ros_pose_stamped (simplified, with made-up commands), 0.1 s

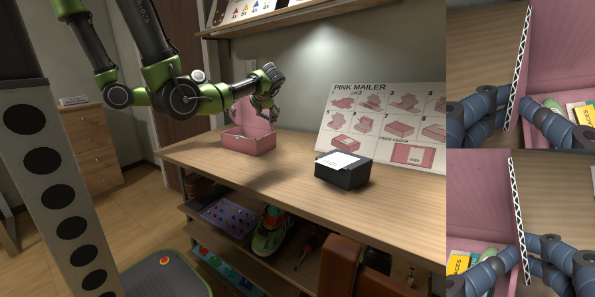R 638 -171 932, 65 11 -75, 26 -96 8, 0, tips 0 -8 144, 12 7 145, -12 7 146. L 624 49 932, 65 -3 -76, -14 -99 -8, 0, tips 0 5 144, 12 -10 145, -12 -11 146. Base. Camera -88 -705 1147, 60 72 -36, 74 -66 -9
right_pose: {position: {x: 0.6377, y: -0.1711, z: 0.9320}, orientation: {x: -0.926, y: -0.134, z: -0.352, w: 0.010}}
right_gripper: {position: 0.0000}
right_thumb: {thumb_x: 0.0000, thumb_y: -0.0081, thumb_z: 0.1443}
right_index: {index_x: 0.0115, index_y: 0.0067, index_z: 0.1454}
right_middle: {middle_x: -0.0115, middle_y: 0.0071, middle_z: 0.1455}
left_pose: {position: {x: 0.6241, y: 0.0495, z: 0.9321}, orientation: {x: -0.934, y: 0.080, z: -0.349, w: 0.013}}
left_gripper: {position: 0.0000}
left_thumb: {thumb_x: 0.0000, thumb_y: 0.0051, thumb_z: 0.1442}
left_index: {index_x: 0.0115, index_y: -0.0096, index_z: 0.1452}
left_middle: {middle_x: -0.0115, middle_y: -0.0106, middle_z: 0.1457}
base: {forward: 0.0000, left: 0.0000, turn_left: 0.000}

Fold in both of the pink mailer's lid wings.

right_pose: {position: {x: 0.6359, y: -0.1594, z: 0.9315}, orientation: {x: -0.928, y: -0.042, z: -0.371, w: 0.019}}
right_thumb: {thumb_x: 0.0000, thumb_y: 0.0043, thumb_z: 0.1385}
right_index: {index_x: 0.0115, index_y: -0.0021, index_z: 0.1416}
right_middle: {middle_x: -0.0115, middle_y: -0.0029, middle_z: 0.1415}
left_pose: {position: {x: 0.6227, y: 0.0379, z: 0.9315}, orientation: {x: -0.933, y: -0.012, z: -0.360, w: 0.004}}
left_thumb: {thumb_x: 0.0000, thumb_y: -0.0065, thumb_z: 0.1380}
left_index: {index_x: 0.0115, index_y: -0.0015, index_z: 0.1422}
left_middle: {middle_x: -0.0115, middle_y: 0.0004, middle_z: 0.1414}
